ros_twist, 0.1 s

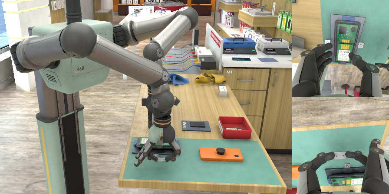R 550 -64 42, 0 -1 -100, -82 -57 1, 25, tips 0 -23 130, 23 86 142, 0 20 131, -23 86 142. L 429 64 81, 1 1 -100, 57 -82 0, 43, tips 0 31 145, 23 -29 147, 0 -29 147, -23 -30 147. Base. Camera 1077 -820 651, -58 73 -37, 79 62 0

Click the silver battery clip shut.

right_twist: {linear: {x: -0.054, y: 0.066, z: 0.077}, angular: {x: 0.00, y: 0.00, z: -0.70}}
right_gripper: {position: 0.010}
right_thumb: {thumb_x: 0.000, thumb_y: 0.000, thumb_z: 0.000}
right_index: {index_x: 0.000, index_y: 0.000, index_z: 0.000}
right_middle: {middle_x: 0.000, middle_y: 0.000, middle_z: 0.000}
right_ring: {ring_x: 0.000, ring_y: 0.000, ring_z: 0.000}
left_twist: {linear: {x: 0.092, y: 0.199, z: 0.052}, angular: {x: 0.00, y: 0.00, z: 0.00}}
left_gripper: {position: 0.042}
left_thumb: {thumb_x: 0.000, thumb_y: 0.000, thumb_z: 0.000}
left_index: {index_x: 0.000, index_y: 0.000, index_z: 0.000}
left_middle: {middle_x: 0.000, middle_y: 0.000, middle_z: 0.000}
left_ring: {ring_x: 0.000, ring_y: 0.000, ring_z: 0.000}
cmd_vel: {linear: {x: 0.000, y: 0.000}, angular: {z: 0.00}}
